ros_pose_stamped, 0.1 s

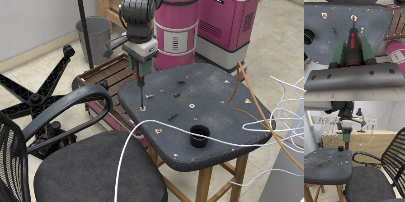R 549 452 830, 0 -1 -100, 2 -100 1, 30. Camera 1015 1031 1399, -48 -55 -69, -75 67 -1
pose: {position: {x: 0.5488, y: 0.4520, z: 0.8298}, orientation: {x: 1.000, y: 0.008, z: -0.001, w: 0.005}}
gripper: {position: 0.0301}

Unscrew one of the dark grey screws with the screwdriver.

pose: {position: {x: 0.5496, y: 0.4537, z: 0.8230}, orientation: {x: 0.960, y: 0.279, z: 0.000, w: 0.000}}
gripper: {position: 0.0000}
